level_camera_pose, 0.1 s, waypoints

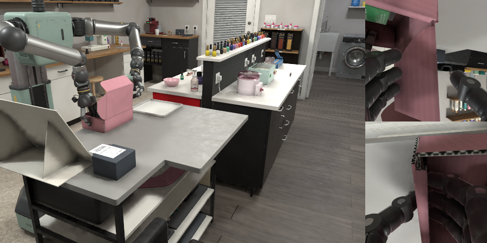R -445 545 1394, 15 99 -8, 44 0 90, 4, tips 0 -14 144, 23 8 146, 0 8 146, -23 7 145. L -271 446 1550, -4 52 -85, 100 -1 -5, 56, tips 0 38 145, 23 -36 147, 0 -36 147, -23 -38 147. Base. Camera 588, 0 36 93, 100 -1 0
R389636598515599492544500590004t500500500i500500500m500500500r500500500 L432612637496552415600499495056t500500500i500500500m500500500r500500500 B500500500

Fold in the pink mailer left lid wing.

R388638599515599493544500590000t500522490i500489496m500490496r500492497 L437612627486552416598499482057t500501500
